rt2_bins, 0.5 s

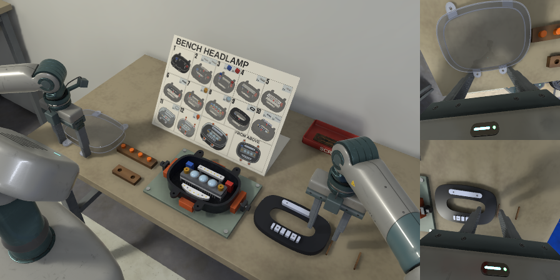R 561 -312 52, 0 0 -100, 10 -100 0, 52. L 365 430 15, 0 -1 -100, 10 -99 1, 98. Camera -15 -396 840, 57 44 -70, 62 -78 2

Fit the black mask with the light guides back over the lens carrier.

0 128 128 125 128 128 128 152 128 128 128 128 128 128 81
